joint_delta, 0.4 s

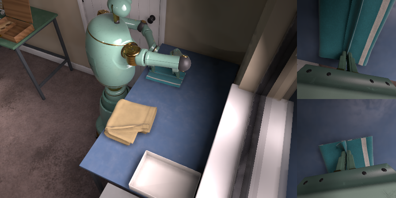R joints 106 49 -126 118 -133 79 -78, 434 -266 38, 11 -13 -98, -76 -64 0, 5. L joints 77 -7 -97 98 102 -109 91, 300 -110 37, 0 -1 -100, -77 -64 1, 5. Torso joints 298. Base. Camera -404 -1280 1338, 31 55 -77, 87 -49 0

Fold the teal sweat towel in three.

R503511498507503500494501 L500492497499501501508501 B500500500
